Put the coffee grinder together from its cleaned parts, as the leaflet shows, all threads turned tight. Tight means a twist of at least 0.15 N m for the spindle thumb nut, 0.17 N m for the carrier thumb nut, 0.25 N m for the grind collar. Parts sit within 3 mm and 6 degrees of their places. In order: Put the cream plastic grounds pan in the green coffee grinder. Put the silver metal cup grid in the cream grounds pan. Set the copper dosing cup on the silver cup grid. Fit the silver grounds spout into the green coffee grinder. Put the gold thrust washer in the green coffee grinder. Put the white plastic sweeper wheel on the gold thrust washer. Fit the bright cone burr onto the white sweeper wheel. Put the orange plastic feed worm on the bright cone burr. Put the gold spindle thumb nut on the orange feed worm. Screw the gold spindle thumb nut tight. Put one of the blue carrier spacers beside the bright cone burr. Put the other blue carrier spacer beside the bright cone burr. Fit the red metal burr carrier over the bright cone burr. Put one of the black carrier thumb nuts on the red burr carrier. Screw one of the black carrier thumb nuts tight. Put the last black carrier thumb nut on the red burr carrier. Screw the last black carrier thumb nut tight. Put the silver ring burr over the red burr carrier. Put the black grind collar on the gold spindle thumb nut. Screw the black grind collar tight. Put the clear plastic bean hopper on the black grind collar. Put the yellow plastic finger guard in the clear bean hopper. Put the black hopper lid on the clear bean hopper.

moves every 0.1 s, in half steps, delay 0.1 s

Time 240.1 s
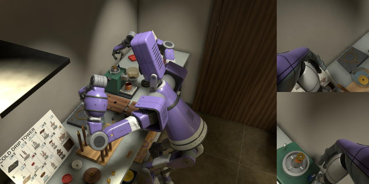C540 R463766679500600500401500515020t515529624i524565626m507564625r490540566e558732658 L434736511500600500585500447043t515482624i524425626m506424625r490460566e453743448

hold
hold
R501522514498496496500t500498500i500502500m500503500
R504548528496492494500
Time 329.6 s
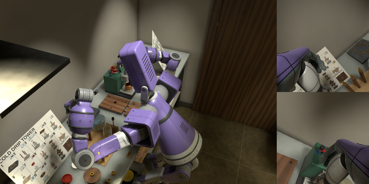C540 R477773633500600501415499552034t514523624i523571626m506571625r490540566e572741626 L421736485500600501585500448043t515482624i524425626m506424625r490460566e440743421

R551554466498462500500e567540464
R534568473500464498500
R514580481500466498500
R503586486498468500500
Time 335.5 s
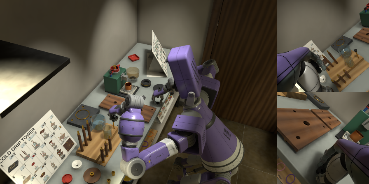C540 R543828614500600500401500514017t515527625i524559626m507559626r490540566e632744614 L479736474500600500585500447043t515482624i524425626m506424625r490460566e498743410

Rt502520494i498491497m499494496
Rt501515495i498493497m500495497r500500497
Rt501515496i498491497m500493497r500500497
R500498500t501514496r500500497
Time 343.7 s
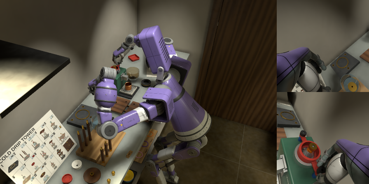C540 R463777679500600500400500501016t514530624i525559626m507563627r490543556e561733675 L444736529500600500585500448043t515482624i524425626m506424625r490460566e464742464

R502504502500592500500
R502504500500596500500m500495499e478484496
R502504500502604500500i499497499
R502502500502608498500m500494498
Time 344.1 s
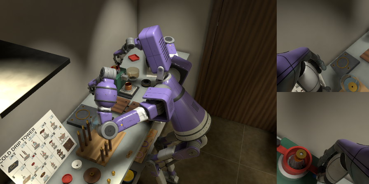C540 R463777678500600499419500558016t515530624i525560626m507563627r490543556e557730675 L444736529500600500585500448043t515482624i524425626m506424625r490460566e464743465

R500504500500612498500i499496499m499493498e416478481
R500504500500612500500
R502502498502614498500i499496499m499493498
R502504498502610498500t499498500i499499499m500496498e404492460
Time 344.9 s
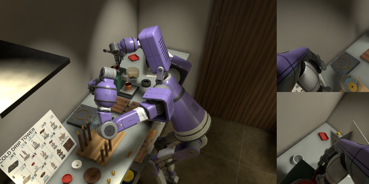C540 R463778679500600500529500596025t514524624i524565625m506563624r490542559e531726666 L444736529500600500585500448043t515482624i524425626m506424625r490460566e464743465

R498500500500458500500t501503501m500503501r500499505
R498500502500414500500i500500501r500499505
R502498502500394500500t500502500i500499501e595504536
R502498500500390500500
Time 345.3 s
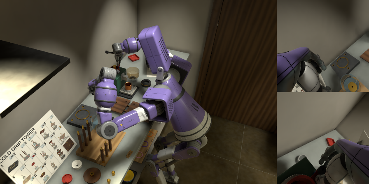C540 R463778679500600500488500599026t515526625i523568625m506567625r490541565e543727671 L444736529500600500585500448043t515482624i524425626m506424625r490460566e464743465

R500500498498388500500
R500500500498390500500
R500500500498396502500e563512509
R500500502498402502500
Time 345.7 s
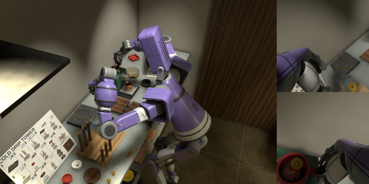C540 R463778679501600500419501558025t515527624i523567626m506567625r490541566e559730675 L444736529500600501585500448043t515482624i524425626m506424625r490460566e464743465

R500498502498408502500
R500498502498408502500
R498498502498410502500
R498498500500408502500
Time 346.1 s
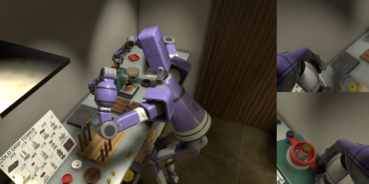C540 R463778679501600500401501484025t515527624i523567626m506567625r490541566e559733675 L444736529500600500585500448043t515482624i524425626m506424625r490460566e464743465

R498500500500406502500
R498502500500400500500
R500502500500394500500t500501500i500498500m500499500
R500500498500424500500t500505500i500494500m500495500
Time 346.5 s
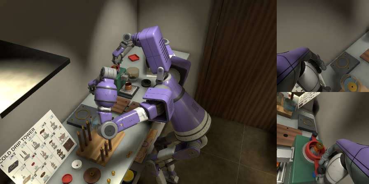C540 R463778679500600500431500427025t515527624i523567626m506567625r490541566e542736672 L444736529500600500585500448043t515482624i524425626m506424625r490460566e464743465

R500500500500468498500
Rt500505500i500495500m500495500
R502500502502502498500t500504499i500498499m500499499
R502500502502536500500t501513495i499493497m500495497r500500498
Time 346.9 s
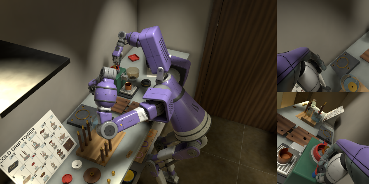C540 R463778679500600500451500413017t515531625i524562626m506562625r490541566e537736670 L444736529500600500585500448043t515482624i524425626m506424625r490460566e464743465

R502502502500580500500t502520493i498490496m499492496r500500497
R502500500500600500500t503521492i498489496m499491496e606496525
R502498500500602502500t504525490i498485495m499488495r500500497
R502498500500598502500t505528488i497483494m500486494r500500497
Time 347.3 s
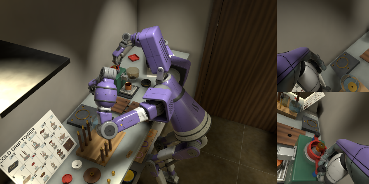C540 R464778679501600501412501453013t514533623i524562625m505562624r490541563e556736675 L445736529500600500585500448043t515482624i524425626m506424625r490460566e464743465

R500498498500594502500t505529487i497482493e549488506
R500498498500590502500t505528488m500486494r500500497
R500500498500592502500t505527489i497483494m500487495
R500500498500592502500t505524490i496485494m499488495r500501497e488486497
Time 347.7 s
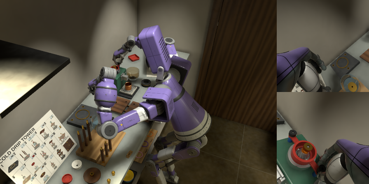C540 R464778679501600500402501521012t514534623i525561625m506561624r490541559e562733675 L444736529500600500585500448043t515482624i524425626m506424625r490460566e464743465

R500500498500596500500t504522492i497487496m499490496
R498500498500604500500t504519493i497488496m500492496r500501498
R498500498500610500500t504517494i498489496m501493497r500501499e422480484
R498500498502610500500t504515495r500501499
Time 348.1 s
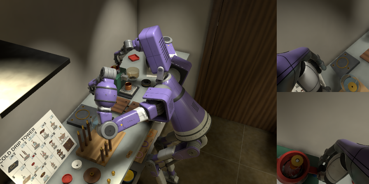C540 R464778679500600499443501582013t514533624i524561626m506561624r490542557e550730674 L444736529500600500585500448043t515482624i524425626m506424625r490460566e464743465

R498500498502610498500t503514495m500493497
R498500500502614498500t503515495e398490460
R498498500502588498500t501508498i499495499m500497499
R500498500502542498500t500501500i500501500m500500501
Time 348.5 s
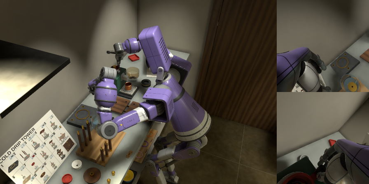C540 R463778679500600500525500597014t515532624i524561625m506561624r490543556e532728667 L444736529500600500585500448043t515482624i524425626m506424625r490460566e464743465

R500498502t501500500m500501500
Rt501499500i500502500m500502500
R500500502500474500500t501499499i500502500m500502499
R500500502500430500500t501498500i500503500m500503500
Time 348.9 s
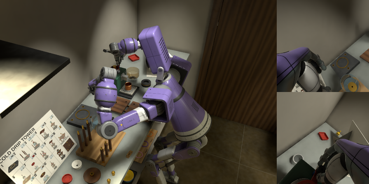C540 R463778679500600500522500598019t515530624i524563625m506563625r490543556e532728667 L444736529500600500585500448043t515482624i524425626m506424625r490460566e464743465

R500500500500402500500t501498500i500503500e583500533
R502500500500392500500t500498500m500501500
R502500500498388500500
R500500500498388500500i500501500r500499504e586516519
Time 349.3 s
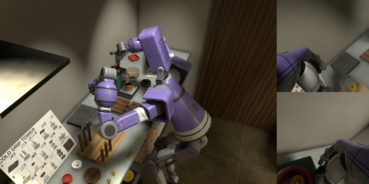C540 R463778679501600500456500590023t515528624i524566625m506565625r490543556e551730674 L444736529500600501585500448043t515482624i524425626m506424625r490460566e464743465

R500500500498394502500m500501500r500498506
R500500500498402502500m500501501r500497507
R500500500500406502500i499500500r500499505
R498500502498408502500r500500504
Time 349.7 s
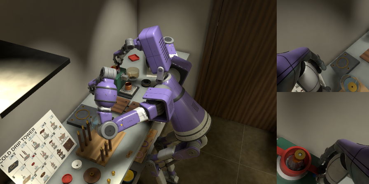C540 R463778679501600500406501533024t515527624i524567625m506566625r490540562e561733675 L444736529500600500585500448043t515482624i524425626m506424625r490460566e464743465

R498500502498410502500e488506501
R498498500498408502500r500500502
R500498500500406500500
R500502500500402500500
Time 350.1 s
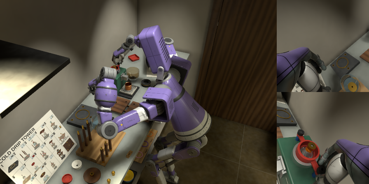C540 R463778679500600500410501457024t515527624i523566625m506566625r490540566e555735675 L444736529500600500585500448043t515482624i524425626m506424625r490460566e464743465

R498502500500398500500
R500500498500408500500
R500500496500448500500
R500500498500484498500
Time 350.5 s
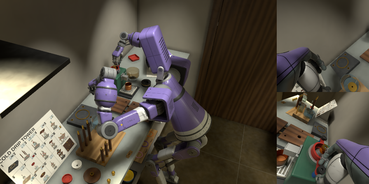C540 R463778679499600500449499414024t515527624i523566625m506566625r490540566e538737670 L444736529500600500585500448043t515482624i524425626m506424625r490460566e464743465

R502500502t500500501
hold
hold
hold
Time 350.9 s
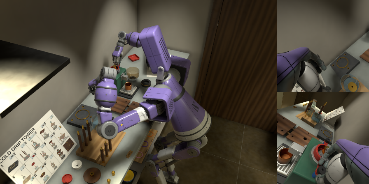C540 R463778679500600500451500413024t515527625i523566625m506566625r490540566e536737670 L444736529500600500585500448043t515482624i524425626m506424625r490460566e464743465

R500500502t500503500i500498500m500498500
R502500504500502500500t500506500i500495500m500495500
Rt500506500m500495500
R500500502500508500500t500502500i500499500m500499500
R500500502502548500500t501508497i500497499m500496498r500500499
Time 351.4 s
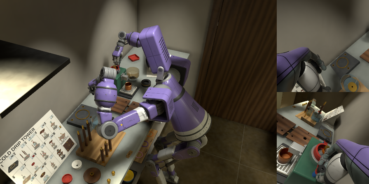C540 R463778679500600500450500413017t515531625i524563626m507563626r490540566e537737670 L444736529500600500585500448043t515482624i524425626m506424625r490460566e464743465

R502502502502588500500t501517494i499493497m499492496r500500497
R504500500500604502500t501519493i499491497m499492496
R502500498498604502500t502523491i498488496m499489495r500500497e588490515
R500498498498598502500t504526489i497485495m500486494r500500497
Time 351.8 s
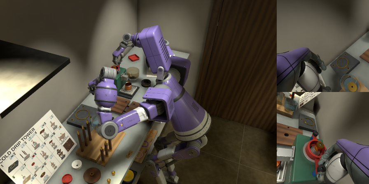C540 R464778679501600501409501459013t514534624i524563625m506562625r490540563e557736675 L444736529500600500585500448043t515482624i524425626m506424625r490460566e464743465

R500498498500594502500t504527488
R500500498500594502500i497485495r500500497
R500500498500596502500t504526489r500500497e494486499 Le500500498
R498498498500598500500t504525490i498486495m499487494
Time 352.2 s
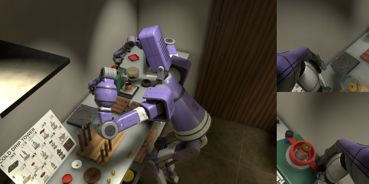C540 R464778679500600500408500538013t514534624i523562625m507562625r490540559e561734675 L444736529500600500585500448043t515482624i524425626m506424625r490460566e464742464

R498498498500602500500t504523491i498487495m499488495r500501497
R498500498500610500500t504521492i498488496m499489495e429484488
R498500498500610500500t504519493i498490496m499491496
R496498500500614498500t504518494i498490497r500501499e399480470
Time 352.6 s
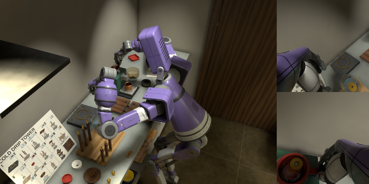C540 R464778679499600500452500588013t515534624i524562625m506561625r490541557e548731673 L444736529500600500585500448043t515482624i524425626m506424625r490460566e464742464

R496500500500614498500m500492497
R498500500502604498500t502513496i499494498m500495498e406490460
R500500502502562498500t501504499i500499500m500499500
Rt501500500i500501500m500501500r500499501
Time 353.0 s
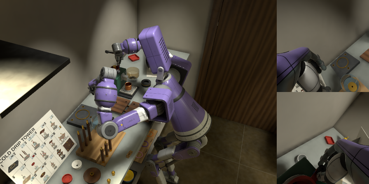C540 R463778679499600500528500596014t514532624i524562625m506561625r490542556e531729667 L444736529500600500585500448043t515482624i524425626m506424625r490460566e464742464

Rt501500500i500502500m500501500
R500500502498490498500t501500500i500503500m500502500
R498500502498450498500t501499499i500503500m500503500
R500500502500410500500t501498499i500503500m500503500e577496532
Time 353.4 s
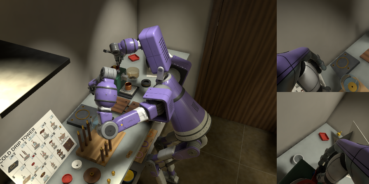C540 R463778679500600500522500598018t514530625i524564625m506563625r490541557e534729668 L444736529500600500585500448043t515482624i524425626m506424625r490460566e464742464

R502500500500390500500i500501500
R504500500500388500500
R502500500498390500500
R500502500498390500500e577514514
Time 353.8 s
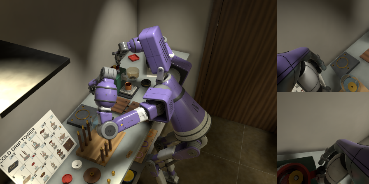C540 R463778679501600500437500578022t515528624i524566625m506565625r490541557e553731674 L444736529500600501585500448043t515482624i524425626m506424625r490460566e464742464

R500500500500394500500t500499500r500500502
R500498500498402502500m500501500r500499505
R500500500498408502500i500501500r500499506
R500500502498410502500t500499501r500499506
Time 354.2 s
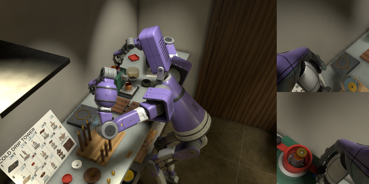C540 R463778679501600500403501523023t515527624i524566625m506566625r490541560e561734675 L444736529500600500585500448043t515482624i524425626m506424625r490460566e464742464

R500500502498410500500r500500504
R498500500498406500500m501500500r500500503
R498500500500404500500
R500502500500398500500
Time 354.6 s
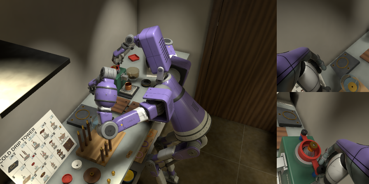C540 R463778679500600500411500455025t515527625i524567625m506566625r490540565e552737674 L444736529500600500585500448043t515482624i524425626m506424625r490460566e464742464

R500502498500398500500t500503500i500499500m500498500
R500500498500432500500t500506500i500496500m500495500
R502500502
Rt500500499i500496500m500495500
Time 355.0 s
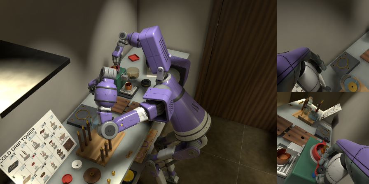C540 R463778679499600500450499413020t515529625i524564625m507563625r490540566e537737670 L444736529500600500585500448043t515482624i524425626m506424625r490460566e464742464

R502500502500506498500t501504499i500499500m500499500
R500500500500542498500t502515495i499494498m499493497r500500498
R502502502502586500500t503527490i498489496m499488494r500500497e595496532
R504500500500604500500t504533485i498485494m499485492
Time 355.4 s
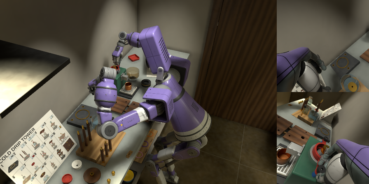C540 R463778679501600500433501426014t515533624i524563625m506562625r490540565e547737673 L444736529500600500585500448043t515482624i524425626m506424625r490460566e464742464

R502498498500604502500t504530487r500500497
R500498498500598502500t504529487i497484494r500500497
R500498498500594502500t504528487m499486493
R500498498500592502500t504527488i497486495m499487494r500500497e520486502
